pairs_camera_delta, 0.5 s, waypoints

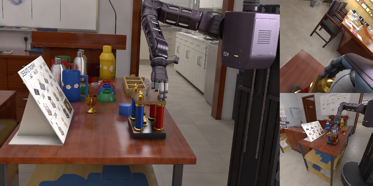R 85 13 1313, -5 97 24, 6 25 -97, 28, tips 13 18 104, 20 58 105, 5 60 106, -8 34 49, -18 34 44. Base. Camera 1245, 5 -97 -23

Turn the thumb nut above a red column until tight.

position x=-4 y=-2 z=-2 rotation rx=+0.3 ry=-20.2 rz=-4.7 grip=+1 thumb thumb_x=+0 thumb_y=+0 thumb_z=+0 index index_x=+0 index_y=+1 index_z=+1 middle middle_x=+0 middle_y=+1 middle_z=+0 ring ring_x=+0 ring_y=+0 ring_z=+5 little little_x=+1 little_y=-1 little_z=+4 | base forward=+0 left=+0 turn_left=+0.0
